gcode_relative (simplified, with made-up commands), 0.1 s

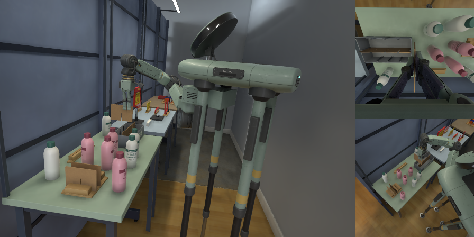R 554 127 260, 0 1 -100, -46 89 1, 2. Base. Camera -289 957 517, 51 -83 -25, -84 -54 9

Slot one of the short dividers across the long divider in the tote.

G91 G1 X9.7 Y-17.9 Z-8.9 A0.0 B0.0 C0.0 S0.0
